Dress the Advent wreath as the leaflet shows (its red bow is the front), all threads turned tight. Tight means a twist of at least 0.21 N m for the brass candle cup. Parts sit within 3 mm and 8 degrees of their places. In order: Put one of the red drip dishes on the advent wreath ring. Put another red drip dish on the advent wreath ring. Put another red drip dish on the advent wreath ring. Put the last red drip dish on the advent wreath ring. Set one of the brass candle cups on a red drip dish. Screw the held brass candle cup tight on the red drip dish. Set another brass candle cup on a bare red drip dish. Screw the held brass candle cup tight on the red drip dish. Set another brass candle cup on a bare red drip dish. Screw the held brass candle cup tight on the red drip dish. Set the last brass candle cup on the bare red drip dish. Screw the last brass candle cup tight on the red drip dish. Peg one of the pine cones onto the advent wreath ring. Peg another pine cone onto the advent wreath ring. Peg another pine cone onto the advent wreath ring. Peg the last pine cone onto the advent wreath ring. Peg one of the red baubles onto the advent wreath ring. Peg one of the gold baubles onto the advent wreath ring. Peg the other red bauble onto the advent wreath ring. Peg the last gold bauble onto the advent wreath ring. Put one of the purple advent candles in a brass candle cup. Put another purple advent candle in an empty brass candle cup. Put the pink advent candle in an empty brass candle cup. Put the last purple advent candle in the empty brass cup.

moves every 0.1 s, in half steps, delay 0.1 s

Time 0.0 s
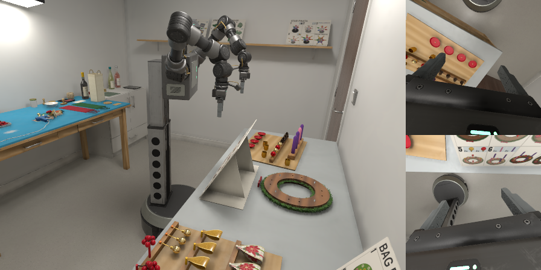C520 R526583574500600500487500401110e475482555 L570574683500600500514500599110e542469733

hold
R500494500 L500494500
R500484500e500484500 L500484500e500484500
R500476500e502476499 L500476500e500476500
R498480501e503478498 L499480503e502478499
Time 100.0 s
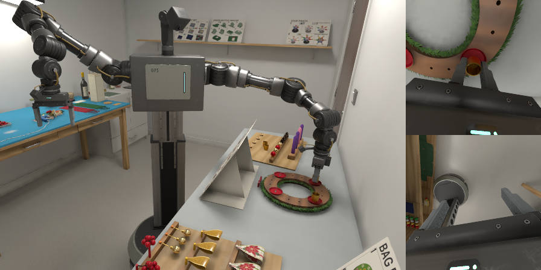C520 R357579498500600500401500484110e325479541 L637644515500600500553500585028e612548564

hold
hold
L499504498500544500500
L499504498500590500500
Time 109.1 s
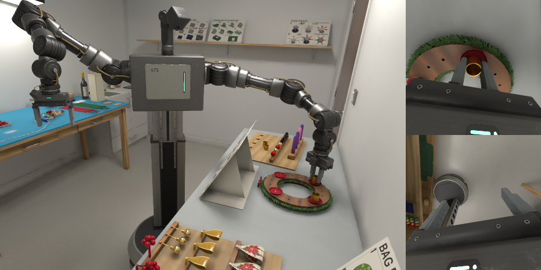C520 R357579498500600500401500484110e324478541 L637645515500600500536500407028e612550564

L502498499500618500500
L502498499500618500500
L502498499500618500500
L500498497500618500500
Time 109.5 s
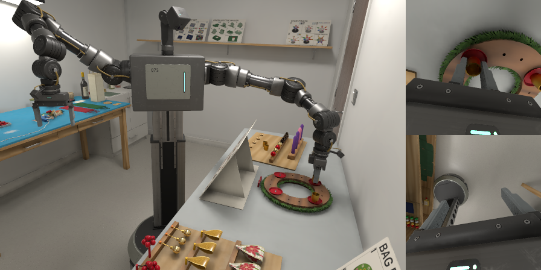C520 R357579498500600500401500484110e324478541 L637645515500600500456500410028e612548563

L500498497500616500500e498480494
L500498497500616500500
L500498497500620500500
L500498497500618500500
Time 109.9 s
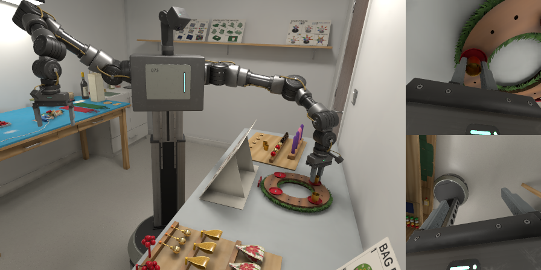C520 R357579498500600500401500484110e325479541 L637645515500600500402500481028e612544562

L500498497500618500500
L500498497500620500500
L500498497500618500500
L500498497500608500510
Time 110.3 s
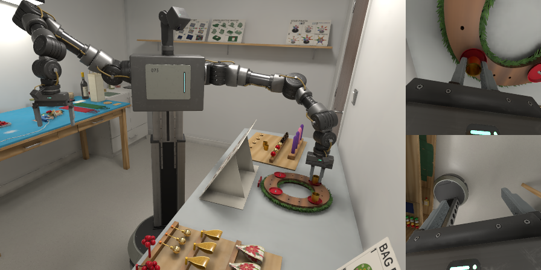C520 R357579498500600500401500484110e325479541 L637645515500600500415500552028e612542561

L499498498500570500509
hold
L499498498500506500500
hold
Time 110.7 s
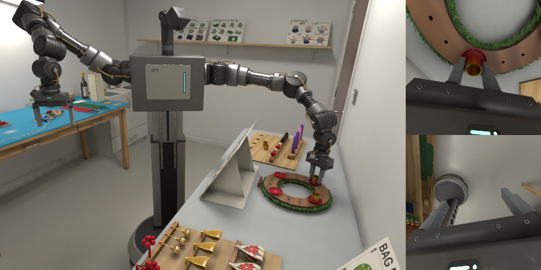C520 R357579498500600500401500484110e324479541 L637644515500600500452500588037e612541560

hold
L500500500500452500500
L500500500500406500500
L501500502500384500500
